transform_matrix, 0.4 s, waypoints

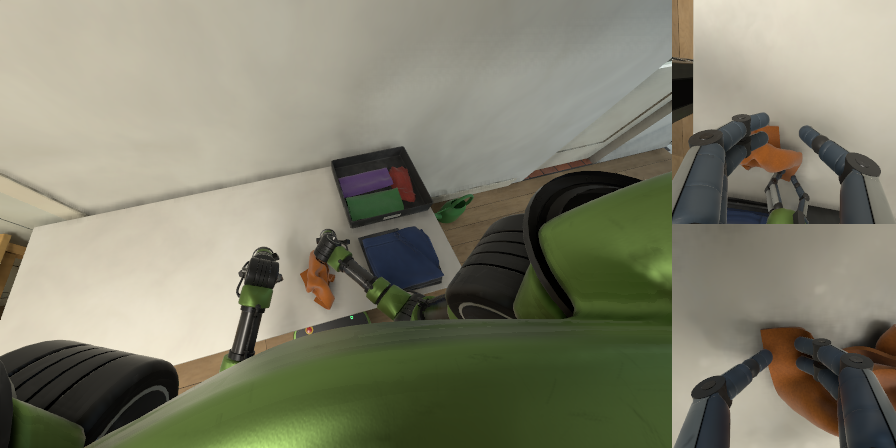R 414 -72 21, 0 0 -100, -97 23 0, 24, tips 0 -21 145, 12 20 147, -12 20 146. L 344 145 157, 0 0 -100, 98 17 0, 32, tips 0 25 146, 12 -24 147, -12 -24 146. Base. Camera 91 -16 955, 42 -12 -90, -26 -97 0
right matrix: -0.228 -0.974 0.000 0.414 -0.974 0.228 0.003 -0.072 -0.003 0.000 -1.000 0.021; gripper: 0.024; thumb: 0.000 -0.021 0.145; index: 0.012 0.020 0.147; middle: -0.012 0.020 0.146
left matrix: -0.174 0.985 0.001 0.344 0.985 0.174 0.003 0.145 0.003 0.001 -1.000 0.157; gripper: 0.032; thumb: 0.000 0.025 0.146; index: 0.012 -0.024 0.147; middle: -0.012 -0.024 0.146
base: 0.000 0.000 0.000

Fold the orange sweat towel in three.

right matrix: -0.229 -0.974 0.000 0.414 -0.974 0.229 0.001 -0.072 -0.001 0.000 -1.000 0.019; gripper: 0.013; thumb: 0.000 -0.015 0.145; index: 0.012 0.013 0.147; middle: -0.012 0.015 0.147
left matrix: -0.174 0.985 0.001 0.345 0.985 0.174 0.003 0.145 0.003 0.001 -1.000 0.157; thumb: 0.000 0.025 0.145; index: 0.012 -0.023 0.147; middle: -0.012 -0.023 0.147
